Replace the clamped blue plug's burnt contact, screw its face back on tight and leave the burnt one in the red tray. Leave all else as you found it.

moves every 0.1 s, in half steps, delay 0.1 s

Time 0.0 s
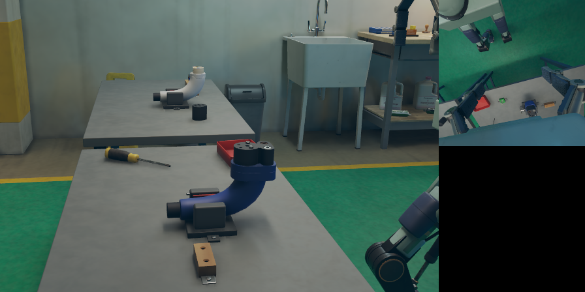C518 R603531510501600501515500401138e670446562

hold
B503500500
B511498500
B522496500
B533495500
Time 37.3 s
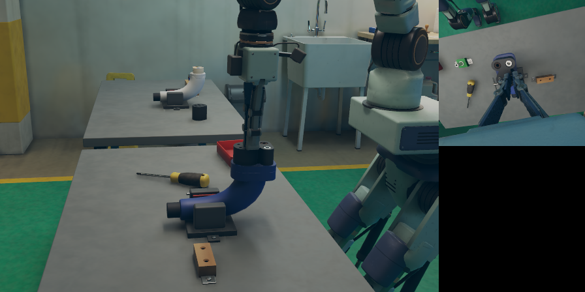C518 R517573484499600500535500406008e578459530

R502502502502384498500e488500512
R502502502500384498500
R502502502500386498500
R502502502500386498500
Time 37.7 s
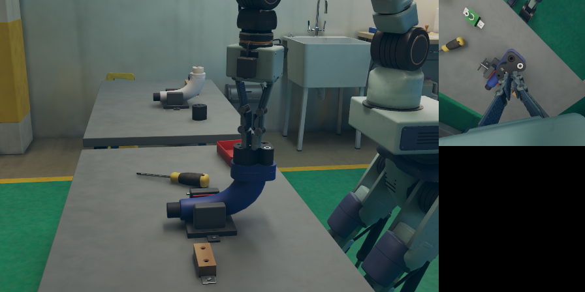C518 R517573484499600500594501467008e575459533

R502502502500386500500
R502502502500386500500
R502502502502384498500
R502502502502386498500
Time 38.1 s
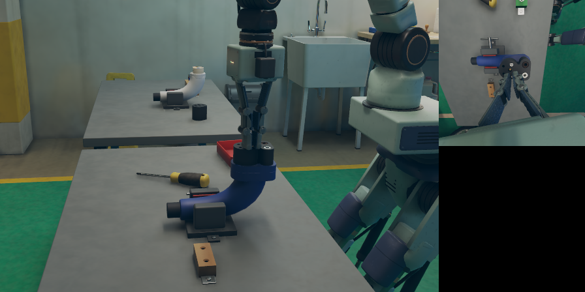C518 R518573484499600499586501550008e572459538

R502502502500386500500
R502502502500384500500
R502502502500384498500e484506514
R502502502500384498500
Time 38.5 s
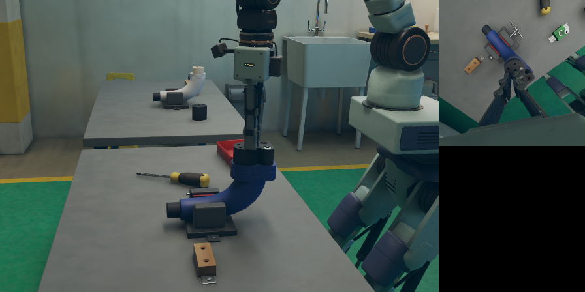C518 R518573484499600500518500598008e568460542

R502502502500386498500
R502502500500394498500
R502502500500434498500
hold
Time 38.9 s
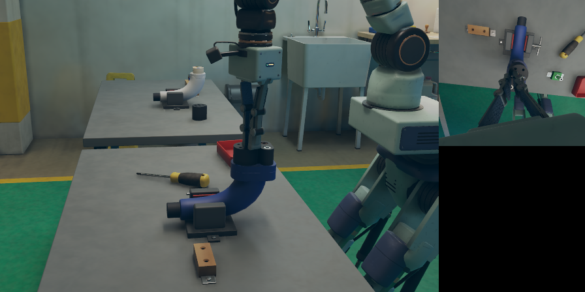C518 R517573484500600500439500579008e564461546

R502502500500496500500
hold
R502502500500510498510
R502502500500550498507
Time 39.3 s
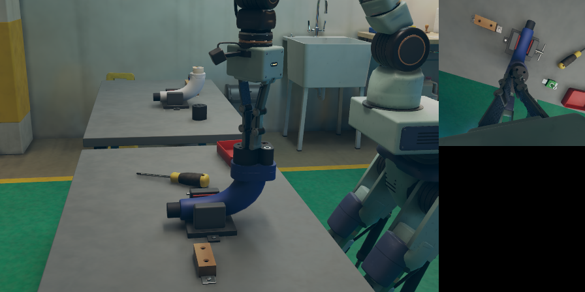C518 R517573484500600500430500571008e563461546

R502502500500592500500
R500502500500612500500
R500502502500616500500
R500502502502616500500
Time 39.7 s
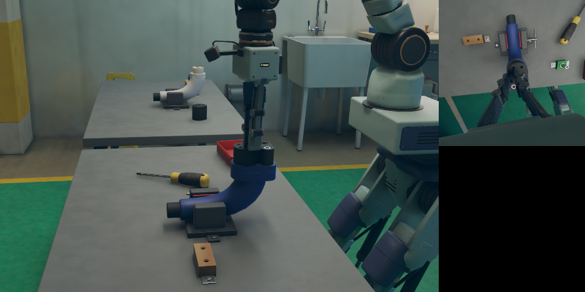C518 R518573484500600499479501598015e566460544

R500502500502616500500
R500502498500616500500
R498502500500618502500
R498502502500616500500
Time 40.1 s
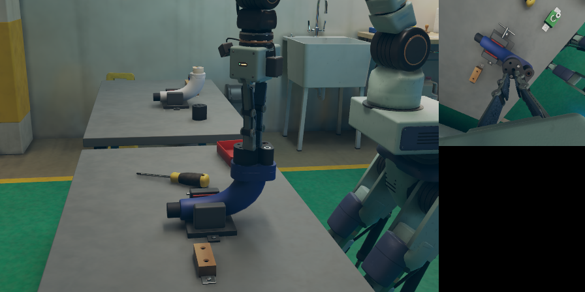C518 R518573484500600500561500579015e570459539

R500502500500616500500
R500502498500616500500
R500502498500614500500
R500502498500614500500
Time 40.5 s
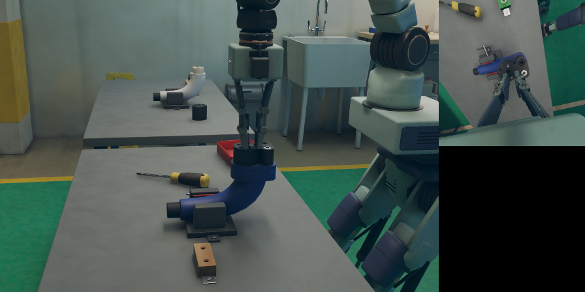C518 R518573484500600500600500504015e573459536

R500502500500616500500
R500502500500616502500e520500476
R500500500500616502500
R500500498500616500500
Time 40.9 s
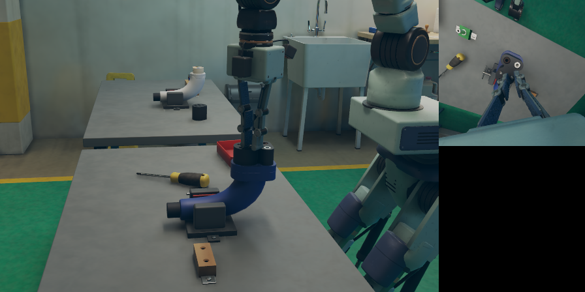C518 R518573484500600500568500427015e577459531

R498500500500616500500
R500500500500614500500
R500500500500614502500
R498500500500614502500
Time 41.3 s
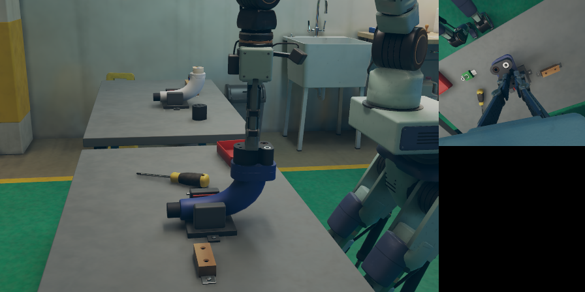C518 R518573484500600500488500401015e580459527

R500500500500616500500
R500500500500616500500
R500500498500614500500
R500500498500616502500
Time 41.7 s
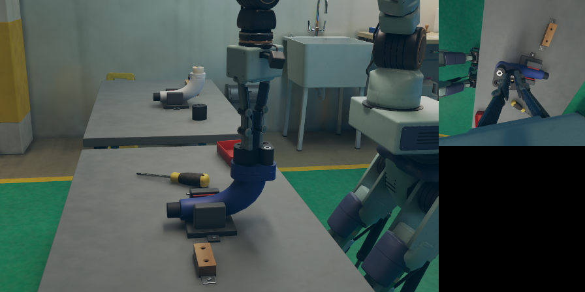C518 R518573484500600500417501445015e583460523

R500500500500616502500
R500500500500616502500e522510472
R500500500500614500500
R500500500500614500500
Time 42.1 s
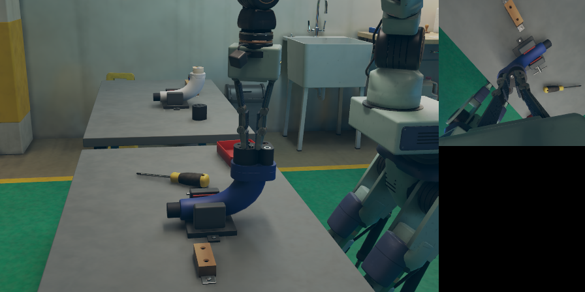C518 R518573484500600500404500528015e587462518

R500500500500606502500
R500500500500568502500
R500500500500524500500
hold
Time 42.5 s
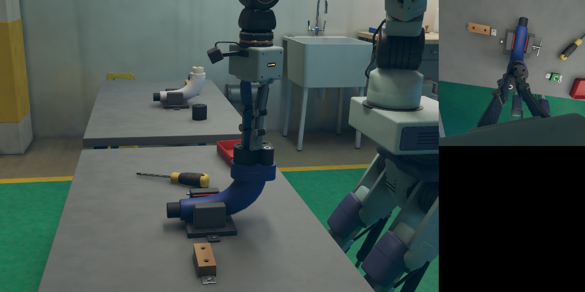C518 R518573484500600500446500584015e590464513

hold
R500500498500452500485
R500500500500404500500
R498500502500386500500
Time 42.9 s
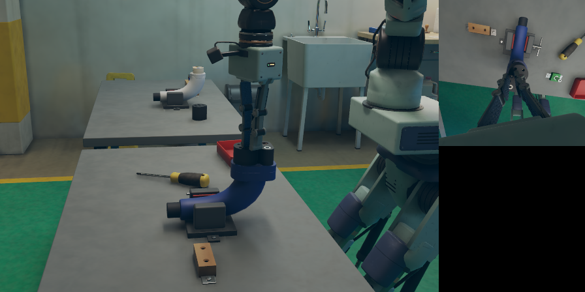C518 R518573484501600500436500577014e589463514

R500500500500386498500
R500500500500386498500
R500502500500384498500
R500502500500384500500
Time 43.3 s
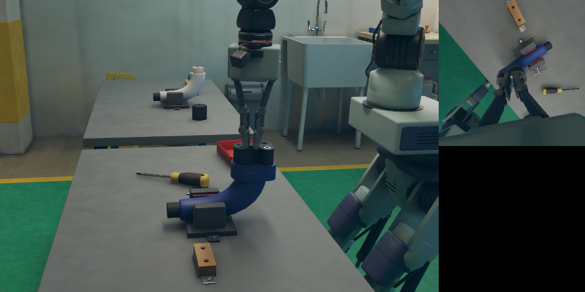C518 R518573484500600500400500502008e585461520

R500502500500386500500
R502502500500386498500
R502502500500386498500
R502502500500386498500e488498514
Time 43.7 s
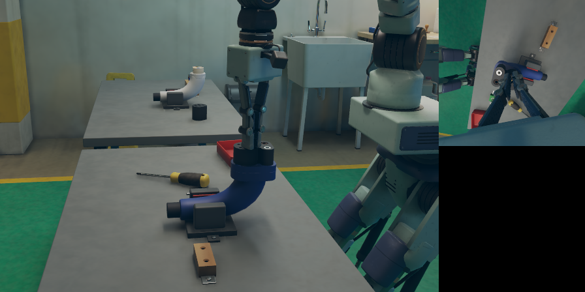C518 R518573484500600500434500425008e582460525

R502502500500384498500
R502502500502384498500
R502502500502384498500
R502502500500384498500
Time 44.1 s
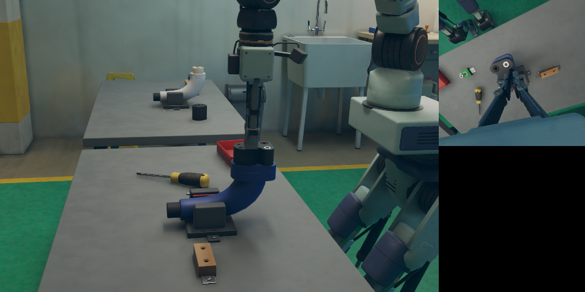C518 R518572484500600500514500401008e579459528

R502502500500384498500
R502502500500386498500
R502502500500386498500
R502502500500386498500
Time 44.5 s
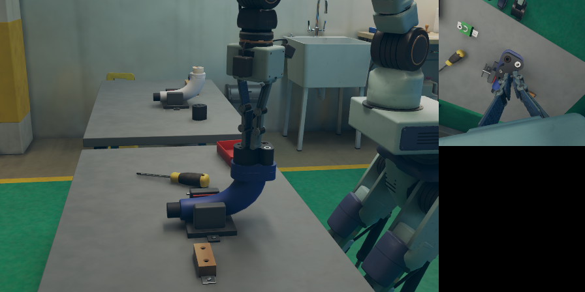C518 R518572484499600500585501447008e576459533

R502502500500384498500
R502502500500384498500
R502502500500384498500e488502514
R502502500500386498500
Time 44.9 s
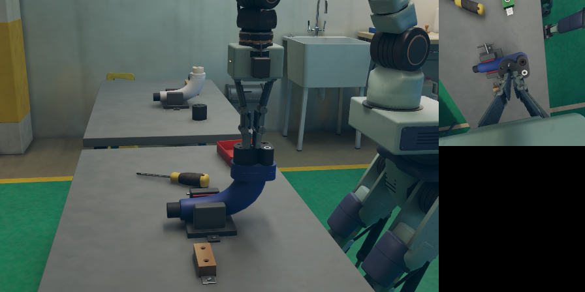C518 R517572484499600500595501530008e572459537

R502502500500386498500
R502502500500384498500
R502502500498384498500
R502502500498386498500
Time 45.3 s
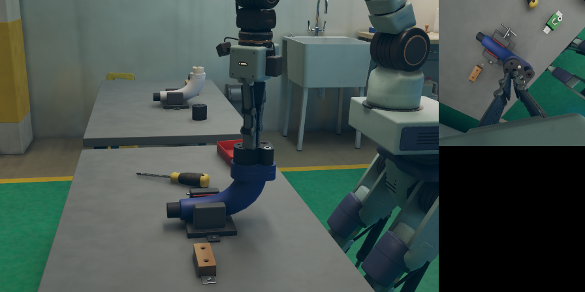C518 R517572484500600500539500592008e569460540

R502502500500384500500
R502502498500384500500
R502502498500394498500
R502502498500432498500
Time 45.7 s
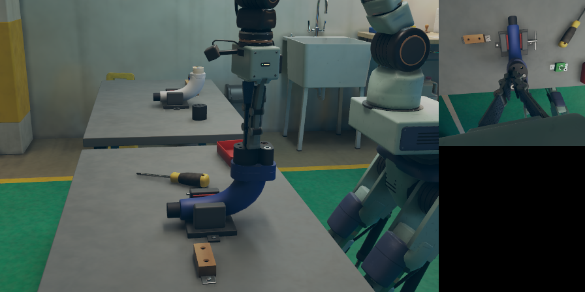C518 R517572484500600500455500589008e565461545

R502502500498476498500
hold
hold
R504502498500550500510
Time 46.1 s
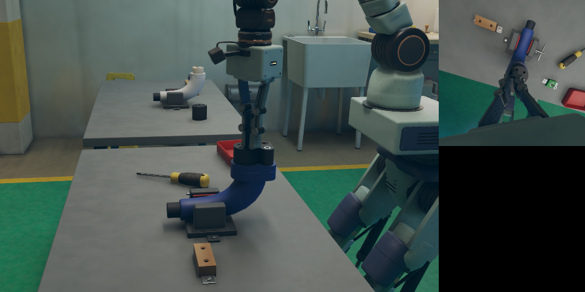C518 R517572484500600500430500572008e563462547

R502504498500598500507
R502504500502616500500
R498500502500616500500
R500500500500618500500e524492476
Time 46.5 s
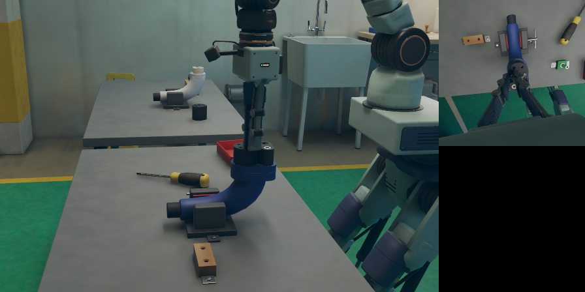C518 R518573484500600500479500598015e566461544

R500500500500618500500
R500500498500614500500
R498500500500616500500
R498500500500616500500
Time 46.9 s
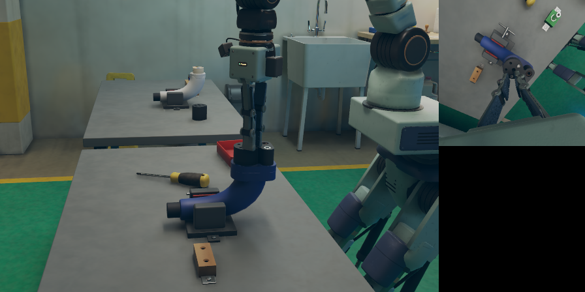C518 R518573484500600499561501579015e570459539

R500500500502616500500
R500500502502614500500
R500500500500614502500
R500500500500616502500
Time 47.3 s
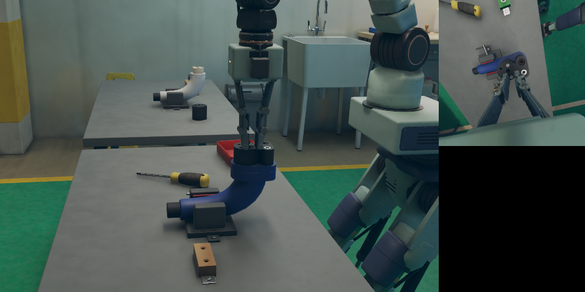C518 R518573484500600500600500504015e573459535

R500500500500614500500
R500500500500616500500
R500500500500616500500
R500500500500616500500
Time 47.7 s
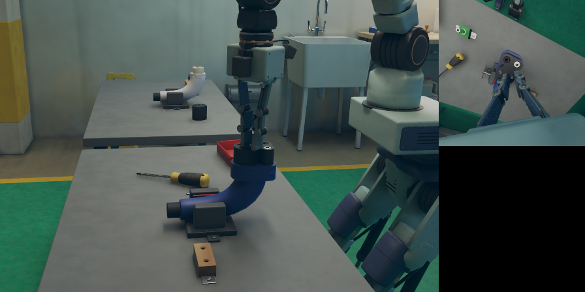C518 R518573484500600500568500427015e577459532

R500500500500616500500
R500500500500614500500
R500500500500614502500e518504474
R500500500500616502500
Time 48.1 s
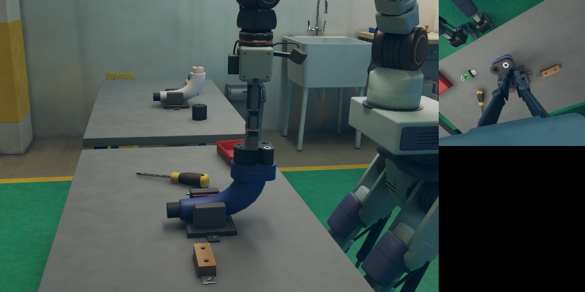C518 R518573484500600500488500401015e579459528

R500500500500614500500
R498500500500614500500
R498500500500616500500
R502500500500616502500
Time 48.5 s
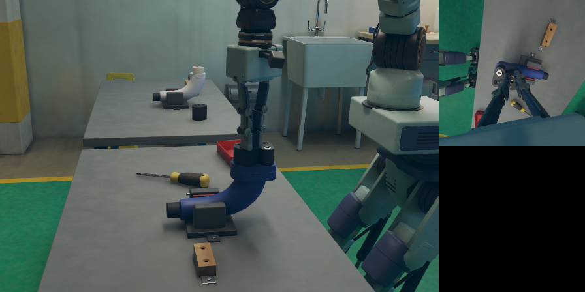C518 R518573484500600500417500445015e583460523

R500498500500614502500
R500498500500614500500
R500500500500616500500
R500502500500614502500
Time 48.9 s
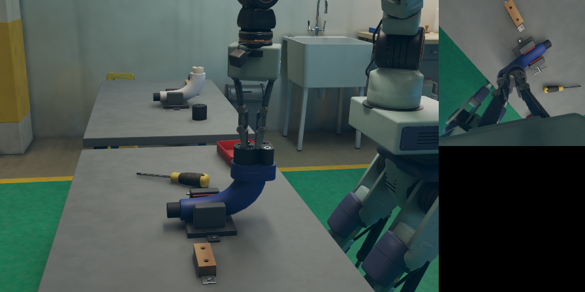C518 R518572484501600500404501528015e586462518

R500500500500606502500
R500500500500568500500
hold
hold
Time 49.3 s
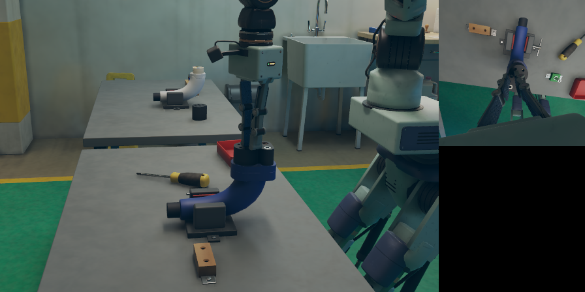C518 R518573484500600500446500584015e590463513

hold
R500500500500452500485
R500500500500404500500
R500500502500386500500
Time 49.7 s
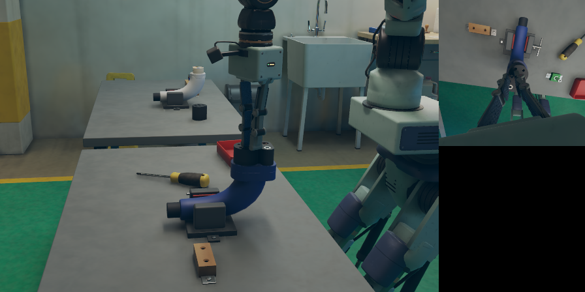C518 R518573484500600500436500577013e589463514

R500500500500384498500
R500500500502386498500e484494518
R500500500500384500500
R500500502500384500500
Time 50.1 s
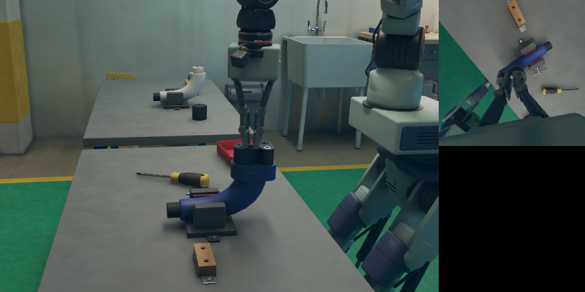C518 R518573484500600500400500502008e585461519

R500500502500384498500
R500500502500386498500
R500500502500386498500
R500500502502384498500
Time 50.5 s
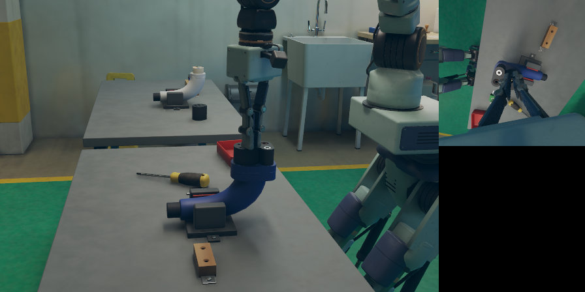C518 R518573484500600500434500425008e582460525

R500502502502386498500
R502502502500386498500e490498514
R502502502500386498500
R502502502500386500500
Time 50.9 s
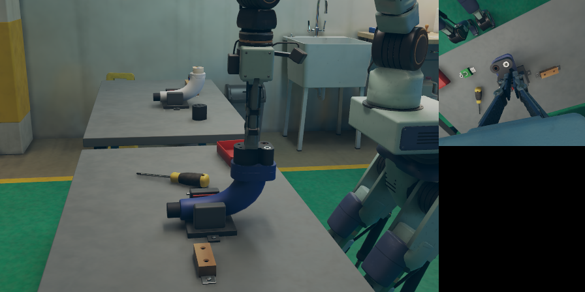C518 R518572484500600500515500401008e579459529

R502502502500384500500
R500502502502384498500
R500502502502386498500
R502502502500386498500
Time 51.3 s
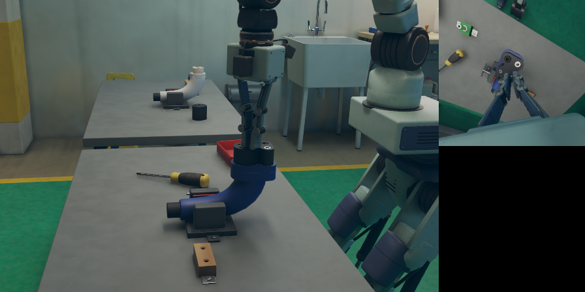C518 R518572484499600500585501447008e576459533

R502502502500384500500
R502502502500384500500
R500502502500384498500
R500502502500386498500
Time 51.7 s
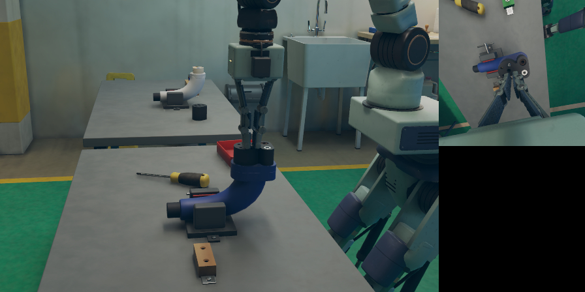C518 R518572484499600499595501530008e573459537

R502502502500384500500
R502502502500384500500e488504512
R502502502500386500500
R502502502500386500500
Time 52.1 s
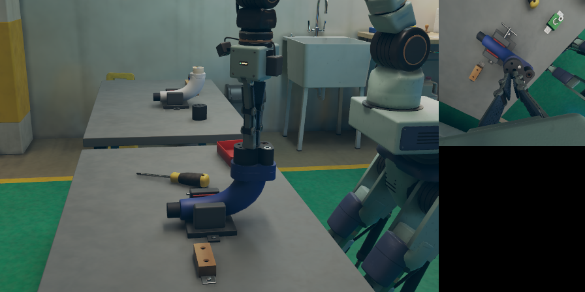C518 R517572484500600499538501592008e569459541

R502502502500384498500
R502502502502386498500
R502502502500394500500
R502502502500434500500
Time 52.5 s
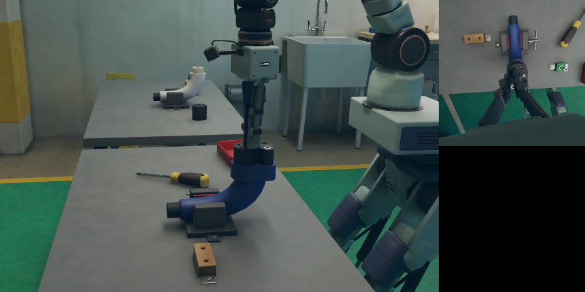C518 R517572484500600500455500589008e565461545

R502502502500476498500
hold
hold
R502502502502550500510
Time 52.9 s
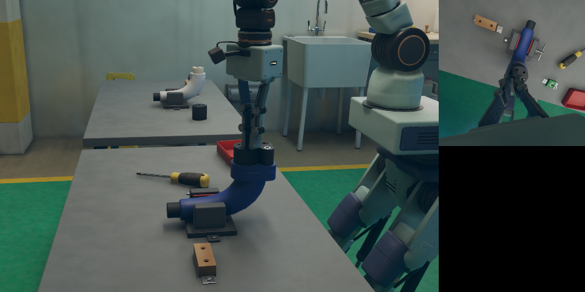C518 R517572484500600499430501571008e563461547

R502502502502598500507
R502502502500616500500
R500504498500618500500
R498504498500618500500
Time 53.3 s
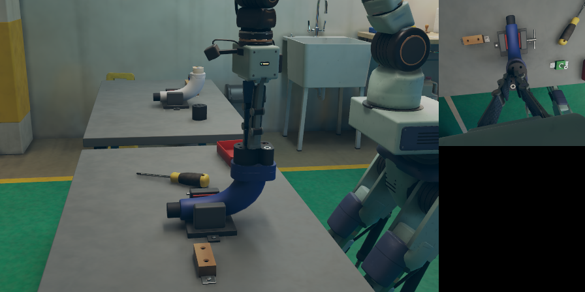C518 R518572484500600499479500598014e566460544

R500500498500616500500
R502500500500618500500
R500500500500616500500
R498500500500616500500
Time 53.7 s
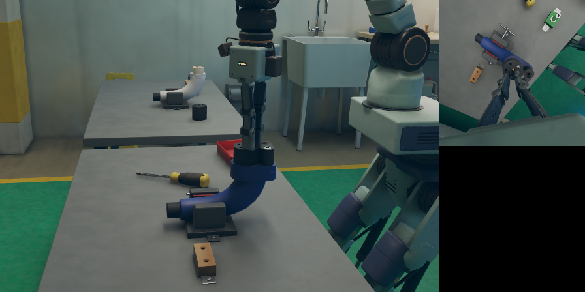C518 R518573484500600499562501579015e570459540

R500500500502616500500
R500500498502616500500
R500500498500616500500
R500498500500614502500
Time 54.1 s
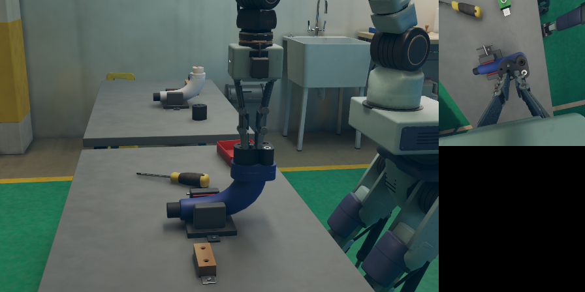C518 R518573484500600500600500504015e573459535

R500498500500614502500e520498478
R500500500500614500500
R500500500500616500500
R500500500500616500500
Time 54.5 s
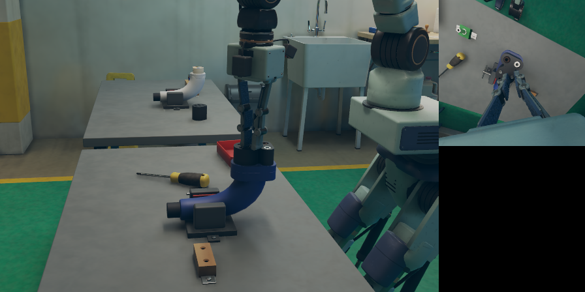C518 R518572484500600500568500427015e577459531

R500500500500614502500
R498500500500616502500
R500500500500616500500
R500500500500616500500
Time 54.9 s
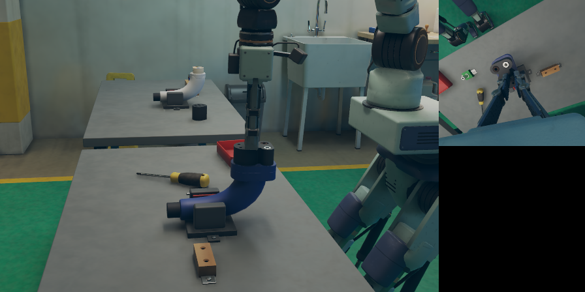C518 R518572484500600500488500401015e580459527

R500500500500614500500
R500500500500614502500
R500500500500614502500
R500500500500616500500e520508474
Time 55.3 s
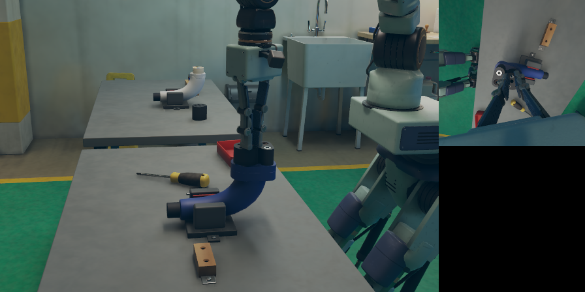C518 R518572484500600500417500445015e583460523

R500500500500614500500
R500500498500614502500
R500500500500614502500
R500500502500614500500
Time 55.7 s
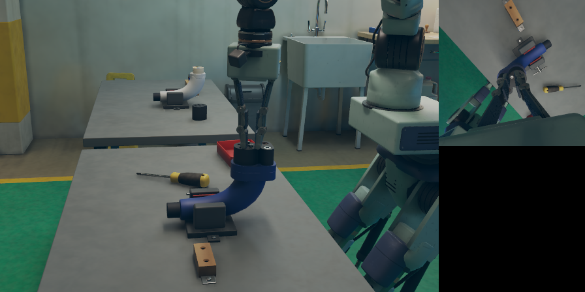C518 R518572484500600500404500528015e587462518

R500500500500608500500
R500500500500568502500
R500500500
hold
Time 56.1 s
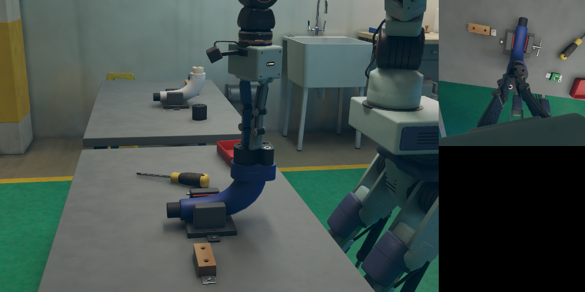C518 R518573484500600500446500584015e590464513

R498500500500500500500
hold
R500500500500492500485
R500500500500452500500
